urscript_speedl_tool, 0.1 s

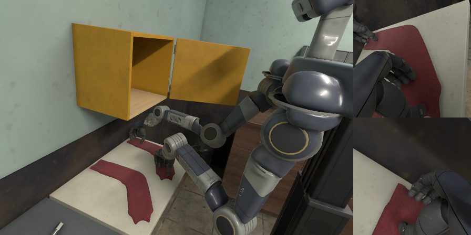R -147 564 966, -6 100 3, -90 -7 43, 45, tips 15 17 124, 21 77 125, 4 77 125, -12 78 122, -27 80 109. L 29 564 734, 0 100 2, 27 2 -96, 46, tips 15 -17 124, 21 -77 125, 4 -77 125, -12 -78 122, -27 -80 109. Base. Camera 1428, 5 38 92, 99 -14 0

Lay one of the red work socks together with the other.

speedl(in_tool([0.002, 0.011, 0.033, 0.13, 0.01, -0.01]), a=5) # right
rq_move(134) # right
set_thumb([0.000, 0.000, 0.000]) # right
set_index([0.000, 0.000, 0.000]) # right
set_middle([0.000, 0.000, 0.000]) # right
set_ring([0.000, 0.000, 0.000]) # right
set_little([0.000, 0.000, 0.000]) # right
speedl(in_tool([0.004, -0.001, 0.038, 0.00, 0.00, 0.00]), a=5) # left
rq_move(134) # left
set_thumb([0.000, 0.000, 0.000]) # left
set_index([0.000, 0.000, 0.000]) # left
set_middle([0.000, 0.000, 0.000]) # left
set_ring([0.000, 0.000, 0.000]) # left
set_little([0.000, 0.000, 0.000]) # left
set_base([0.000, 0.000, 0.00])
